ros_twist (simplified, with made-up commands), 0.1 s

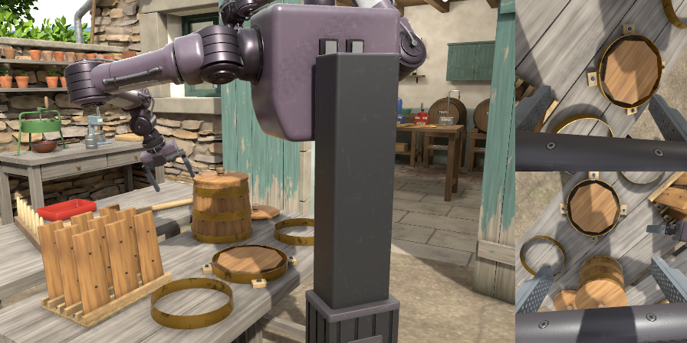R 466 86 601, 0 0 -100, 0 100 0, 110. L 506 278 304, 12 -41 -90, -27 -89 37, 110. Base. Camera -846 451 594, 93 -31 -19, -32 -95 -1

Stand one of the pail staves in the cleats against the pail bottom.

right_twist: {linear: {x: 0.000, y: 0.000, z: 0.000}, angular: {x: 0.00, y: 0.00, z: 0.00}}
right_gripper: {position: 0.110}
left_twist: {linear: {x: -0.048, y: 0.095, z: 0.004}, angular: {x: 0.33, y: -0.02, z: -0.57}}
left_gripper: {position: 0.110}
cmd_vel: {linear: {x: 0.000, y: 0.000}, angular: {z: 0.00}}
